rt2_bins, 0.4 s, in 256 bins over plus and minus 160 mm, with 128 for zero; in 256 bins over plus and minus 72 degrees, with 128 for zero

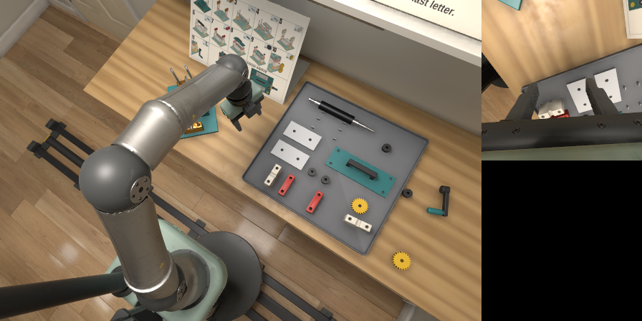R 531 72 157, -3 -8 -100, 95 -30 0, 66. Base. Camera 266 -207 958, 17 27 -95, 54 -83 -14

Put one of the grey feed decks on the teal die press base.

0 133 55 91 134 126 147 103 128 128 128
